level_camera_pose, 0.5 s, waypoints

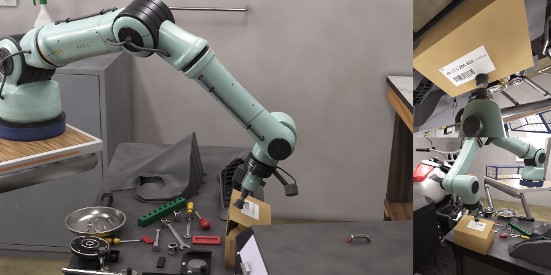R 83 619 1354, -41 91 3, -31 -10 -94, 0. Camera 735, 1 32 95, 100 -2 0
R521655589459591503469490406000

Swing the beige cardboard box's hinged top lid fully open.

R522652589446584505471486405000
